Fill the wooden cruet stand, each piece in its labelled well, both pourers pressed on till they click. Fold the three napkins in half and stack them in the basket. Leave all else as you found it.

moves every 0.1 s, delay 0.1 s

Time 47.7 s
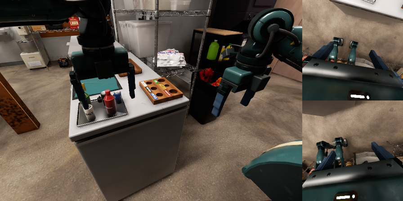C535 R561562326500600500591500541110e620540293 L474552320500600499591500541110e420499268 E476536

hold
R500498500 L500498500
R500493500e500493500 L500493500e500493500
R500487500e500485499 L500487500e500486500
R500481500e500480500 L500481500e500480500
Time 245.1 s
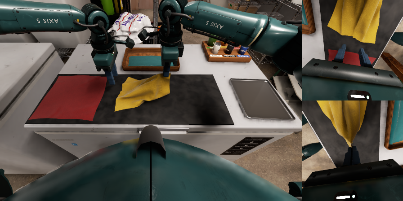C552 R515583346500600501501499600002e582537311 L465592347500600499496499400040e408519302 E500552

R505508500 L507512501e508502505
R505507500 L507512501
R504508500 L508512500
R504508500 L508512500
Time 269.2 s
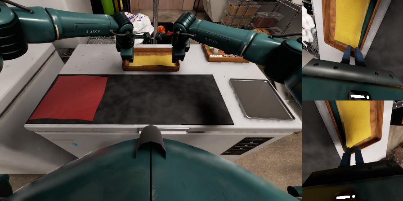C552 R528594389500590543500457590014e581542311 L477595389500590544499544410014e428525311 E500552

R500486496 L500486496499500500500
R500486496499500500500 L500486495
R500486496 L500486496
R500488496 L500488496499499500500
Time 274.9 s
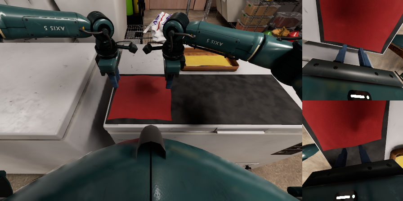C552 R518596345500600500502500600036e585544309 L466597346500600500498500400036e407521303 E500552

R500507500 L500507500
hold
L500500500
hold
R500501500 L500501500
R500503500 L500503500
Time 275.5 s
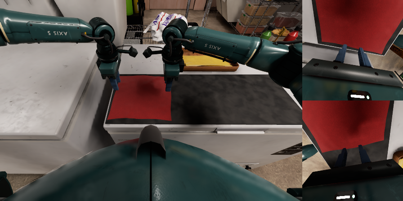C552 R518597345500600500502500600036e584545309 L466599346500600499498499400036e408522303 E500552

R500506500 L500506500
R500509500 L500509500
R500511500 L500511500
R500513500 L500513500
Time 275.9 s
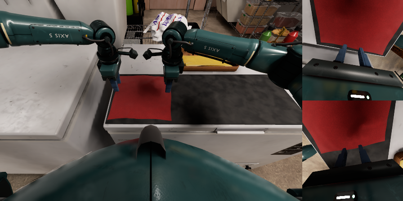C552 R518600345500600500502500600036e584546309 L466602346500600499498499400036e408524304 E500552

R500513500 L500513499
R500513500500501500500 L500513499
R500512500 L500512500
R500511500 L499512500
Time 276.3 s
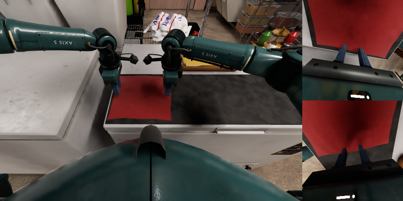C552 R518606345500600500502500600036e584549309 L466607346500600499498499400036e409527304 E500552

R501510500 L499510500501500501500
R501508500 L500507500
R500505500 L501505500500500500500
R500503500 L500503500
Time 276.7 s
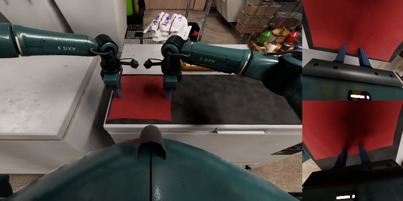C552 R518609345500600500503500600036e584550309 L466610346499600500498500400036e409528305 E500552

hold
hold
R500503500500500500490 L500503500500500500490
R500503500500500500490 L500503500500500500490
R500503500500500500490 L500503500500500500490
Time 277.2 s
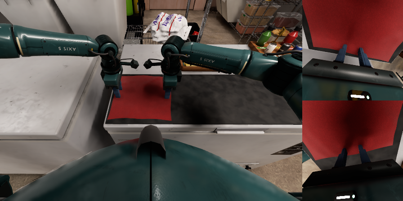C552 R518609345500600500502500600028e584551309 L466611346499600500498500400028e409528305 E500552

hold
hold
hold
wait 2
R500503500500500500490 L499503500499500500490
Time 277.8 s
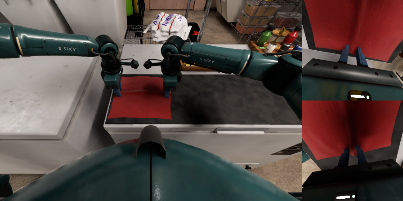C552 R518609345500600500502500600023e584550309 L466610346499600500498500400023e409528305 E500552

hold
hold
L500503499
R501503501
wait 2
R501503501500500500493 L500503499500500500493
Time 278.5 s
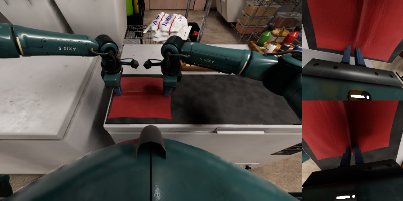C552 R518609345500600500502500600014e584550309 L466610346499600500498499400014e409528305 E500552

R501503501500500500493 L500503499500500500493
R501503501500500500493
R500503500 L499503500499500500495
R500503500500500500495
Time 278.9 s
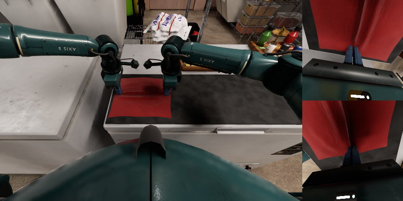C552 R518609345500600500502500600003e584550309 L466610346500600500498500400002e409528305 E500552

hold
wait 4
R500500500 L499501500
R500498501 L499498500
R500494501 L499494500
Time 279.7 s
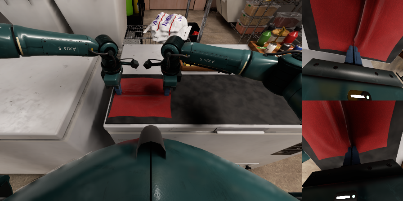C552 R518609345500600500502500600002e584550309 L466610346500600499498499400002e409528305 E500552

R500490500 L500490499
R500488500 L500489500
R500488500 L500489500
R499489500 L501490500
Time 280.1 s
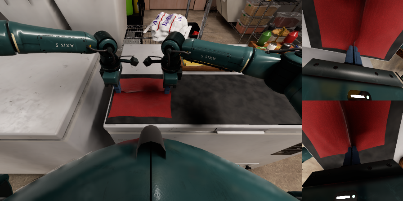C552 R518605345500600500502500600002e584548309 L466606346500600499498499400002e408526304 E500552

R499490500 L501490500
R499490500 L501490500
R499491500 L500491500
R499494500 L500494500
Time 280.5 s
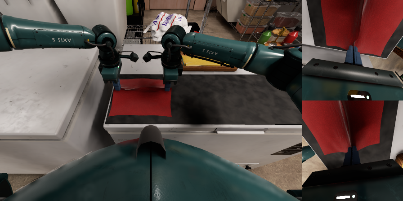C552 R517601345500600500502500600002e584546309 L466602346500600499498499400002e408524303 E500552

R500496500 L500496500
hold
hold
L500500500501500500500
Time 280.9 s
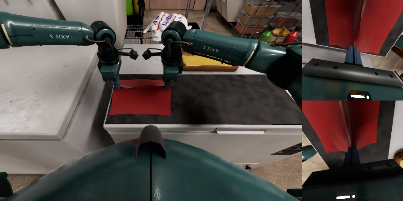C552 R517599345500600500502500600002e584546309 L466601346500600499498499400002e408524303 E500552

hold
hold
R500496501 L500496500
R500491501 L501492501
